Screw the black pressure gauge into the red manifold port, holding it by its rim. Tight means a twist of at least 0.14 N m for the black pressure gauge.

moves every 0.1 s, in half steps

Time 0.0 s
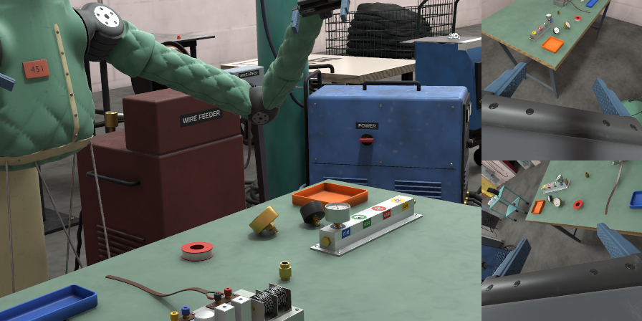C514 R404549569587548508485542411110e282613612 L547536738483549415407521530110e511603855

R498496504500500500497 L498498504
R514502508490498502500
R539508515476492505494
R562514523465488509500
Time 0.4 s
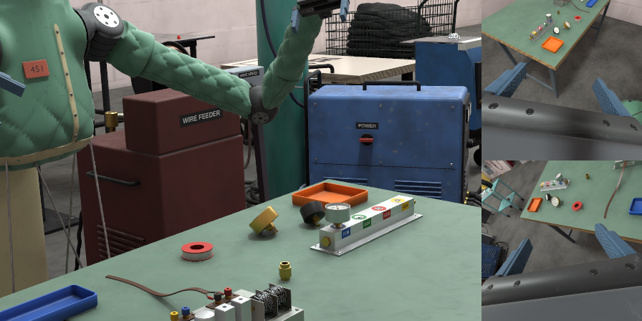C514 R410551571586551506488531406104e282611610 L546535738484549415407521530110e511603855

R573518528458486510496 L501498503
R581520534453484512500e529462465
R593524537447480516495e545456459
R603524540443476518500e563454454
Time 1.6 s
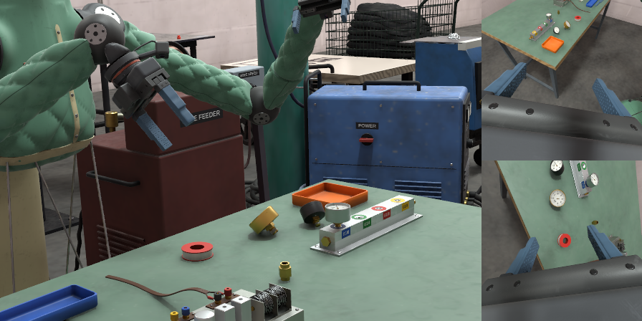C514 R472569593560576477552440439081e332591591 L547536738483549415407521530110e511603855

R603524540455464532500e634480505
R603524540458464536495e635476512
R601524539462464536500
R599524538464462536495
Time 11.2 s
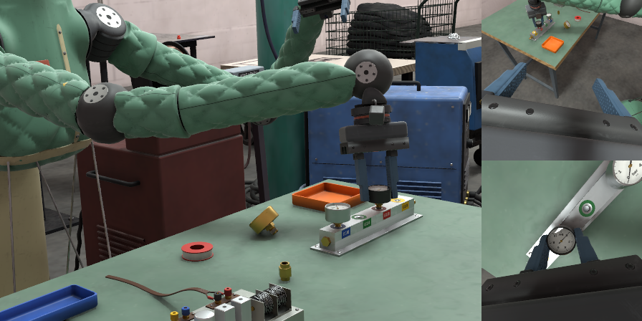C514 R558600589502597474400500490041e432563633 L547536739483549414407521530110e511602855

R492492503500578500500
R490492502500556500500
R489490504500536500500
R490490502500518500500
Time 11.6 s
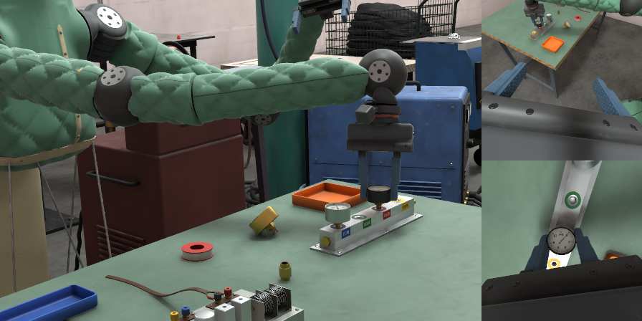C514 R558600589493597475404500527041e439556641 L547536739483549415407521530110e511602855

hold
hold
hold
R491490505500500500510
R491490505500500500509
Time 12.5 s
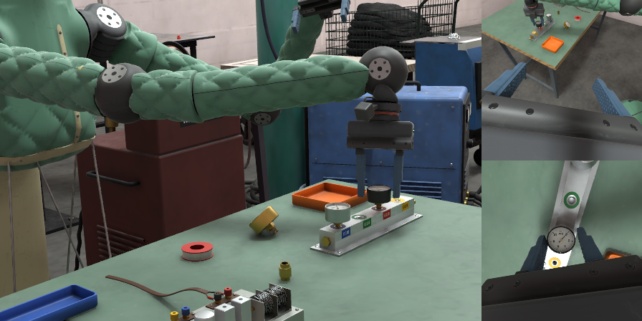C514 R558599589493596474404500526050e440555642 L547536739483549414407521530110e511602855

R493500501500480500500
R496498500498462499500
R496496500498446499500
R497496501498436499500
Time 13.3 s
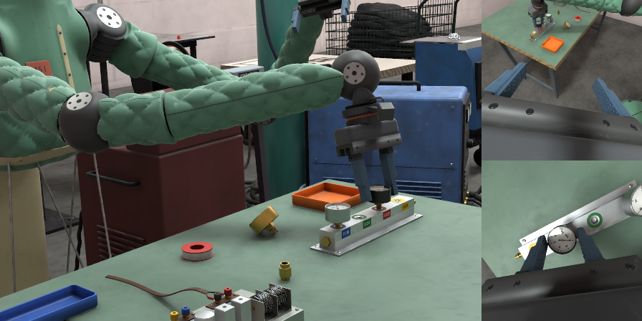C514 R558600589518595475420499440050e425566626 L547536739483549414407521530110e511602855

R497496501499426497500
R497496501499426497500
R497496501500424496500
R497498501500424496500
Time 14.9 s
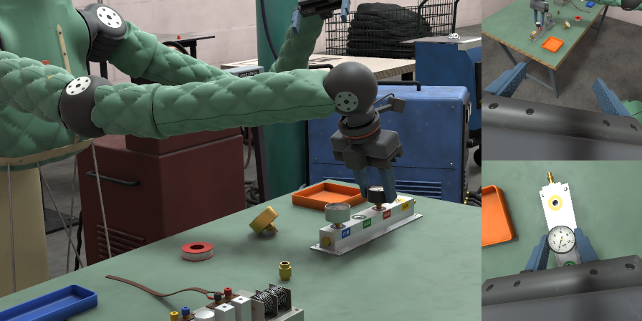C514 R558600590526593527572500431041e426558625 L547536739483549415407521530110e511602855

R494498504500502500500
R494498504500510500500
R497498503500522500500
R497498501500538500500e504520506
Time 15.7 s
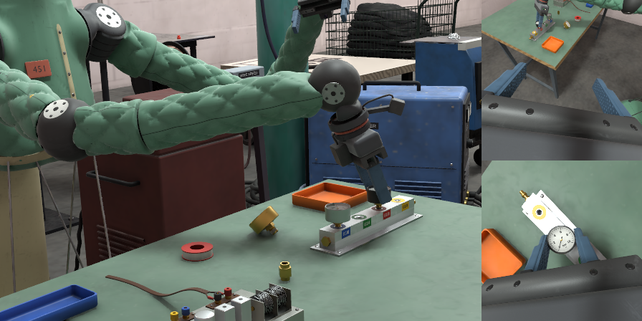C514 R558600590536593507519500402041e417567618 L547536739483549414407521530110e511602856

R498498499500576500500
R498498499501576498500e513512515
R498498499501572498500
R498498499501576498500
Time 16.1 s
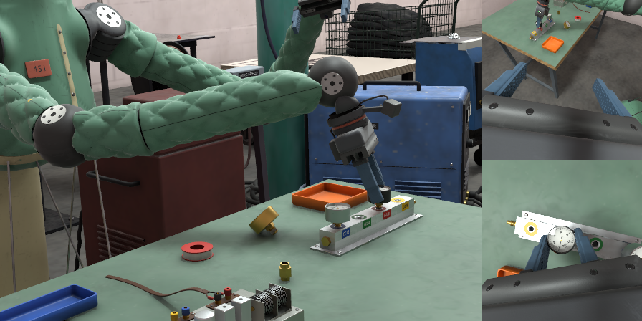C514 R558600589534593486462499407041e415570617 L547536739483549414407521530110e511602856

R498498499501576498500
R498498499500574500500
R496498498500574500500
R496498500501574498500
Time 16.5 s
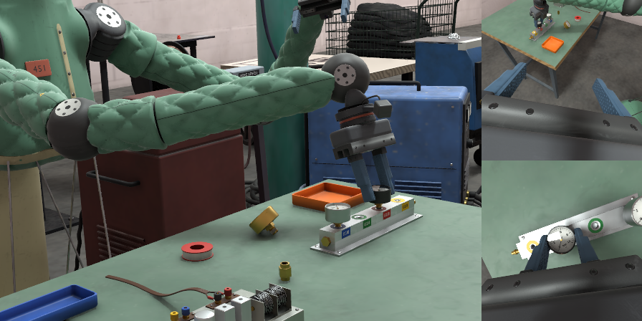C514 R558600589521593469419499442041e421568622 L547536739483549415407521530110e511602855

R496498500501574498500
R496498500501574498500
R496498500501574498500
R493498501501570498500e572454574
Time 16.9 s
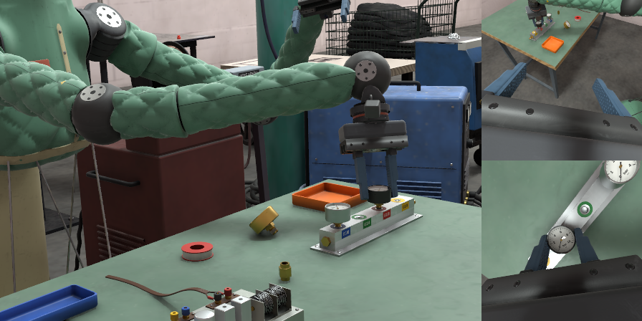C514 R558600589504593463401499487041e431563631 L547536739483549415407521530110e511602856

R493498501500562500500
R492498503500544500500
R492498503501528498500
R490498502500516500500
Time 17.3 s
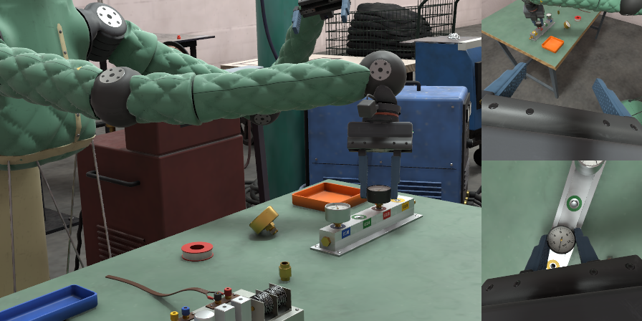C514 R558600589492593463402500522041e438557640 L547536739483549415407521530110e511602855

hold
L496496500
R492498503
hold
R492498503503500499510
R492498503503500499509
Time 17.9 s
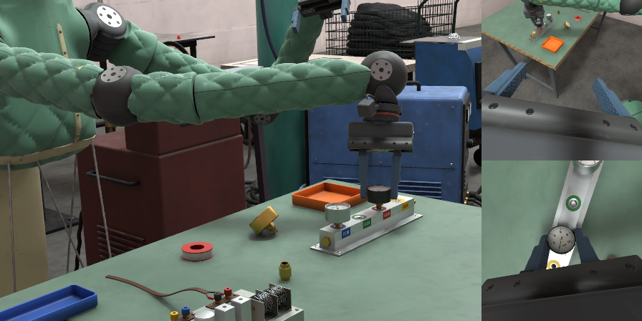C514 R558600589491593463403500524041e439556640 L547536739483549414407521530110e511602856

R492498503500500500500
hold
R495496502500498500500
R496496500500490500500
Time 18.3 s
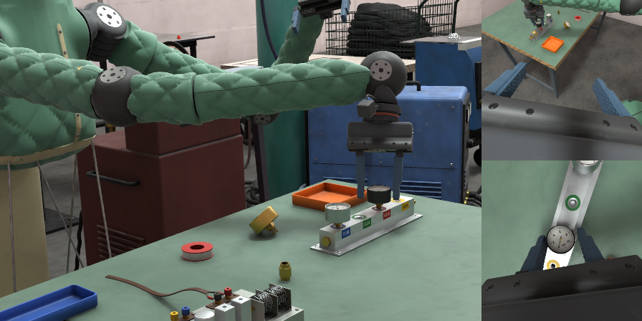C514 R557600589491593464403500524050e438556640 L547536739483549414407521530110e511602856

R496496500501480498500
R496496498501462498500
R498496499500446500500
R498498499500436500500
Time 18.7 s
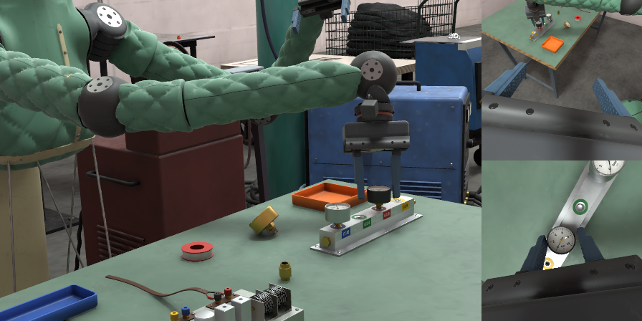C514 R558599589501593462400500496050e432561632 L547536739483549414407521530110e511602856

R499498502501430498500
R499496502501428498500
R497498501500426500500
R497498501502426501500
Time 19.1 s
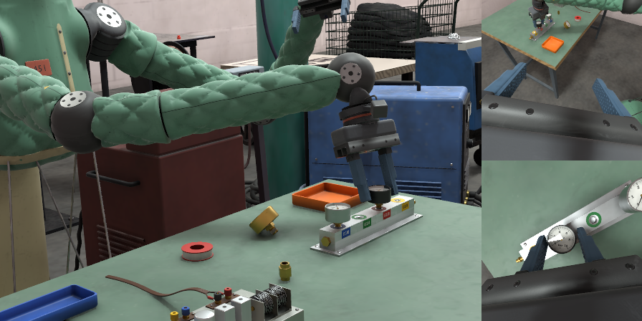C514 R558600589520593468417499445050e421565622 L547536739483549414407521530110e511602856

R499496502503426499500
R499496502501426498500e492514494
R497498501501426498500
R498498504501424498500
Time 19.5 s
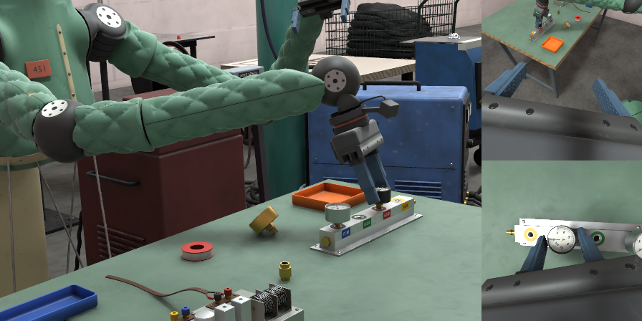C514 R558600590534593484459500409050e415568616 L547536739483549414407521530110e511602856

R497494501500424500500
R497496501500428500500
R497496503502426501500
R495498502500426500500
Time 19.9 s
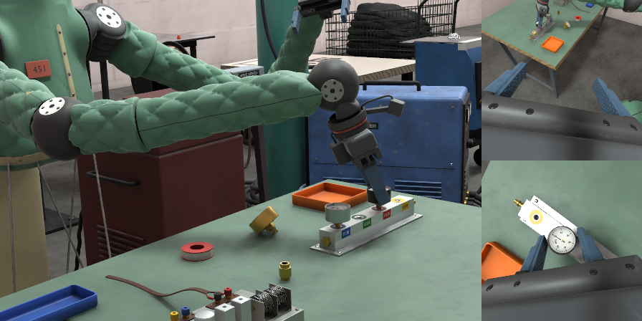C514 R559600590536593506515500401050e416566616 L547536739483549414407521530110e511602856

R495496502501426498500
R495496502501432498500
R494496504500440500500
R493496506500456500500
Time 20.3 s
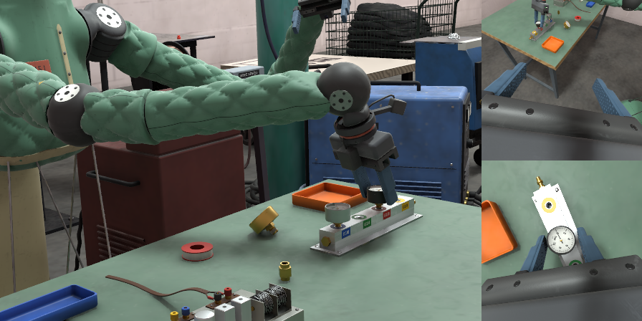C514 R558600590529593523562500422050e423560622 L547536739483549415407521530110e511602856

R494494504500472500483
R491496500500486500500
hold
hold
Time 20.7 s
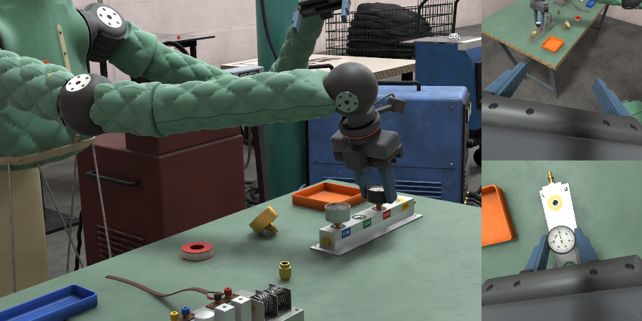C514 R558600590526593527572500431041e426557625 L547536739483549415407521530110e511602856

R494496504500502500500
R494496504500510500500
R497496503500522500500
R497496501500540500500
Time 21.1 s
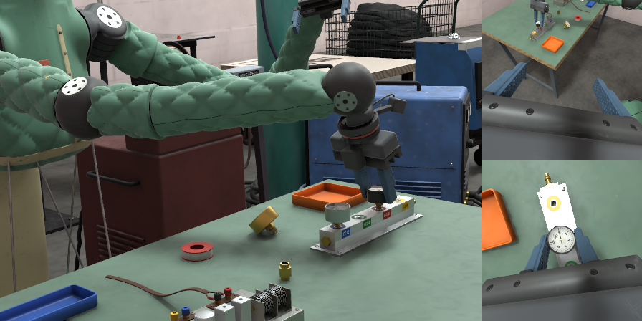C514 R558600590528593525566500425041e424559623 L547536739483549415407521530110e511602856

R497496501500554500500e489526495
R498496499500564500500
R498496499500572500500
R498496499500574500500
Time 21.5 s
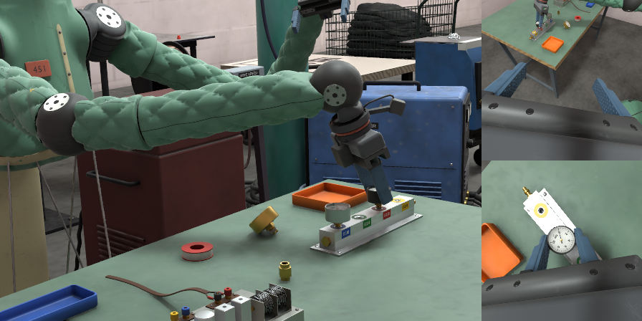C514 R558600590536593509526500403041e416565617 L547536739483549414407521530110e511602856

R498496499500576500500
R498496499500574500500e514510517
R498496499501574498500
R497496501501574498500
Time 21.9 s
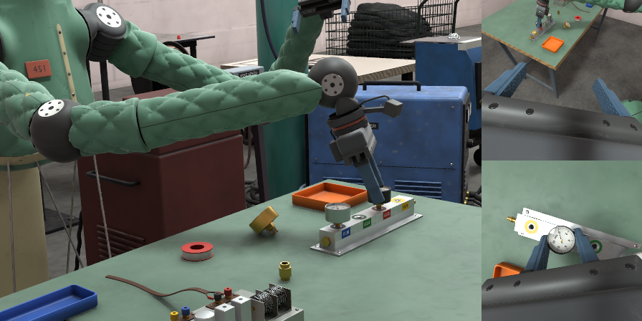C514 R558600589536593490476499403041e415567616 L547536739483549414407521530110e511602856

R496496500501574498500
R496496500501576498500
R496496500500576500500
R496496500500574500500
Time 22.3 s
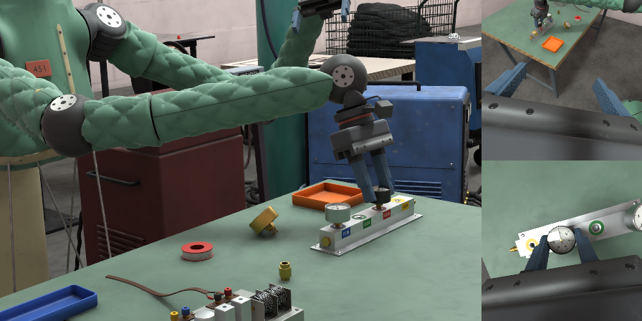C514 R558600589523593470423499437041e420565620 L547536739483549415407521530110e511602856

R496496500501574498500
R496496500501574498500
R496496500501574498500
R495496502501568498500
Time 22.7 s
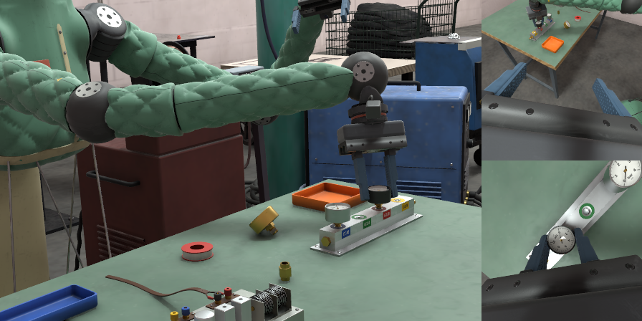C514 R558600589504593463401500488041e430561630 L547536739483549414407521530110e511602856

R492496503500560500500
R492496503500546500500
R492496503501528498500
R492496503501514498500
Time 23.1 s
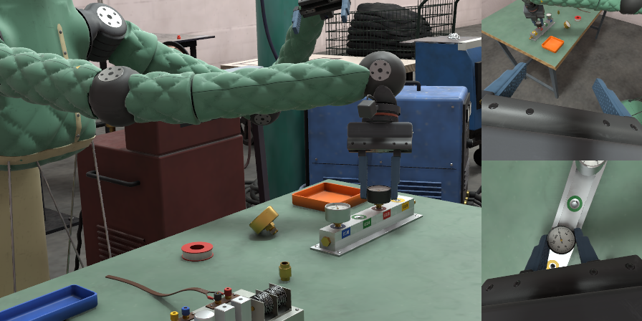C514 R558600589492593463402500521041e438556639 L547536739483549415407521530110e511602855

hold
R492496503
hold
R492496503502500501510
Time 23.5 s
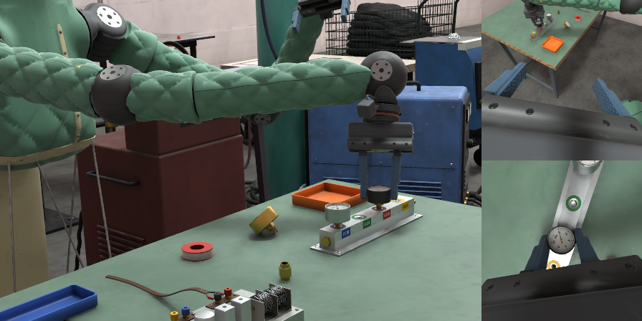C514 R558600589491593463403500524041e438555639 L547536739483549415407521530110e511602856

R492496503502500501509
hold
R492496503
R495498502500498500500
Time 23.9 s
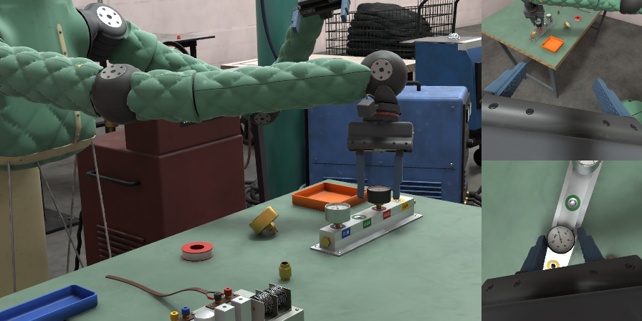C514 R557600589490593464403499524050e439555640 L547536739483549414407521530110e511602856

R495498502500490500500
R496498500501480498500
R496498498501464498500
R497496501500446500500e482526481
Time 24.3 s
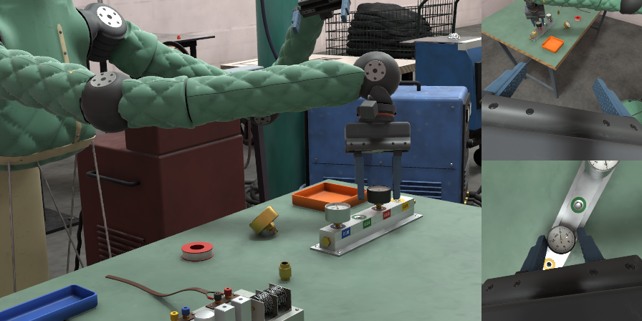C514 R558600589498593462400500503050e434558635 L547536739483549414407521530110e511602855

R498496499500434500500
R499498502501428498500
R499496502501426498500
R497496501501426498500
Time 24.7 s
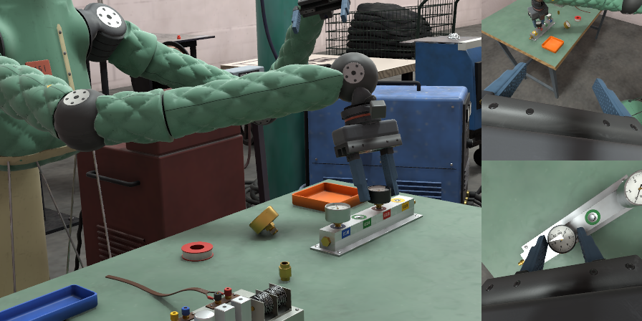C514 R558600589518593467413499450050e424564624 L547536739483549414407521530110e511602856

R497498501500426500500
R499498502502426501500
R499496502503426499500
R498496499501426498500
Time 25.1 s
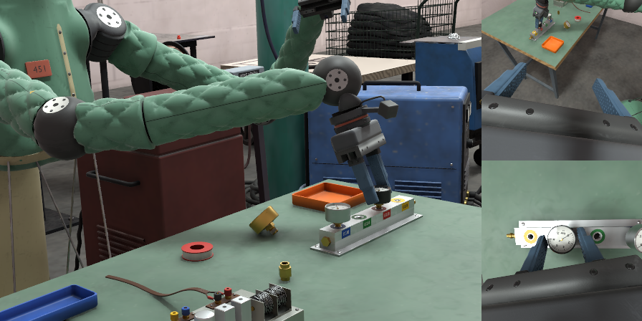C514 R558600589533593482454499411050e416566617 L547536739483549414407521530110e511602856

R497496501501426498500e508506506
R497496503501426498500
R497498503500426500500
R497496501500426500500
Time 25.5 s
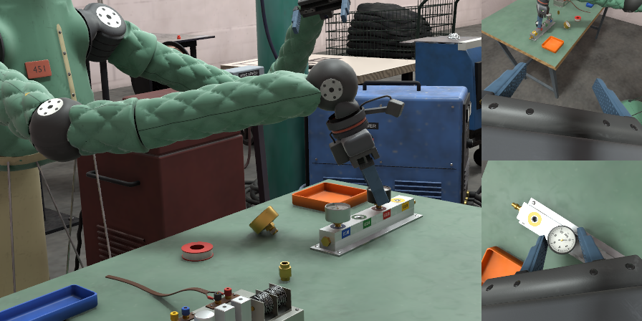C514 R558600590537593500501499400050e414567615 L547536739483549414407521530110e511602856

R497496503502426501500
R495496502500428500500
R496494505501432498500
R492496503501440498500
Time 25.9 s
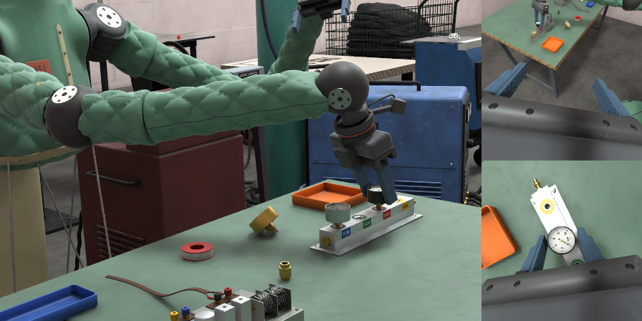C514 R558600590531593522558500418050e421562620 L547536739483549415407521530110e511602856

R492496503500456500500
R492496503500472500483
R494496504500486500500
hold
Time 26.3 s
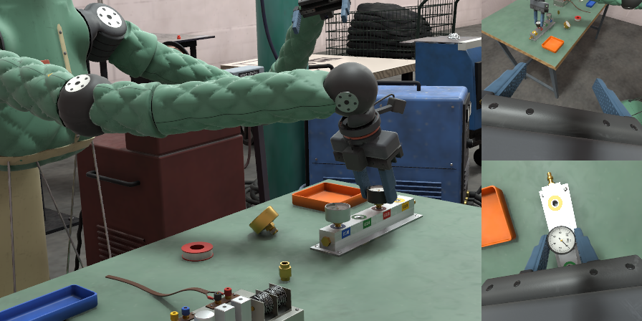C514 R558600590526593527572500430041e426557624 L547536739483549415407521530110e511602856

hold
R492496503500502500500
R494496504500510500500
R495496502500522500490
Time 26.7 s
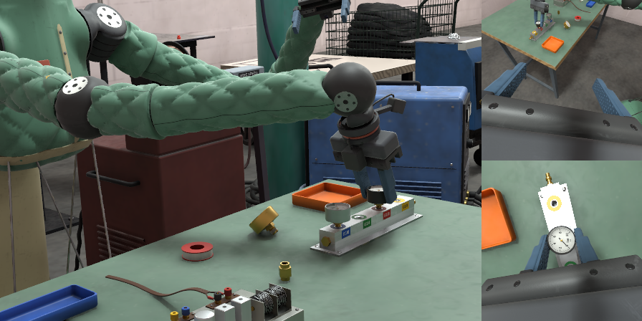C514 R558600590527593526570500428041e425558623 L547536739483549414407521530110e511602856

R496496500500538500500
R496496500500554500500e494526495
R496496498500566500500
R497496501500572500500
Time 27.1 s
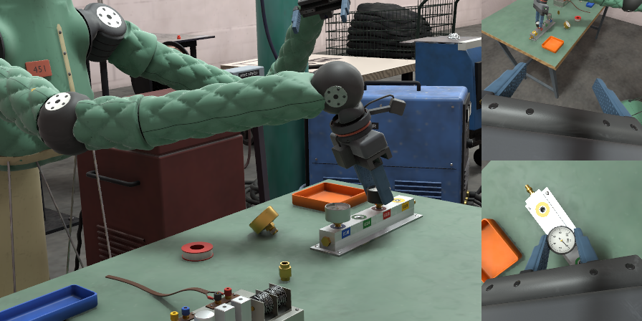C514 R559600590535593514538500408041e418564618 L547536739483549414407521530110e511602856

R497496501500574500500
R497496501500576500500
R496496500500576500500
R496496500500574500500
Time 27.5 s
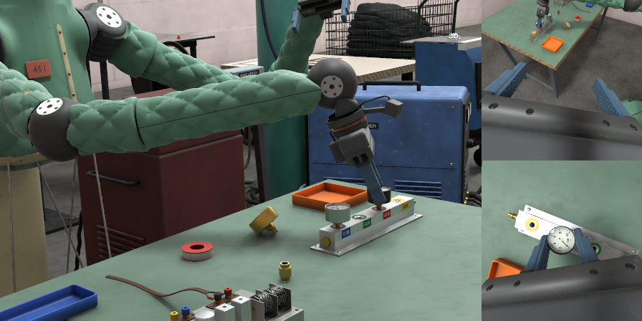C514 R559600589536593490476499403041e414566615 L547536739483549414407521530110e511602856

R496496500502576501500
R496496500502574501500e540500538
R496496500501576498500
R496496500501576498500
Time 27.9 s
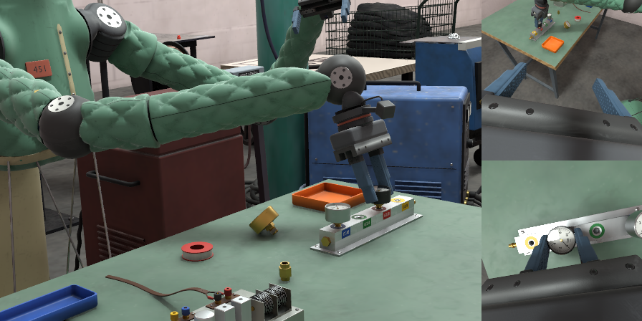C514 R558600589527593475433499426041e418566618 L547536739483549415407521530110e511602856

R496496500501576498500
R495496502501576498500
R495496502501576498500
R493496501500576500500
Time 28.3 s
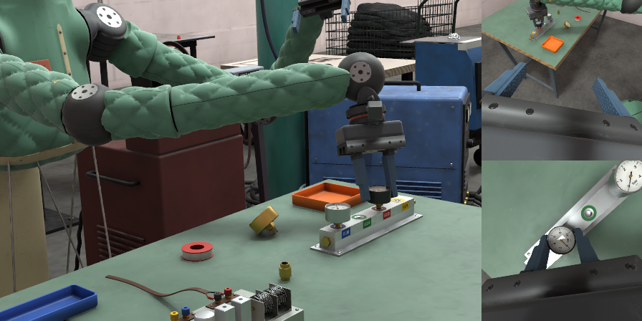C514 R558600589507593463402499480041e427562627 L547536739483549415407521530110e511602856

R493496501500570500500
R492496503500562500500
R491496505500546500500
R491496505500530500500
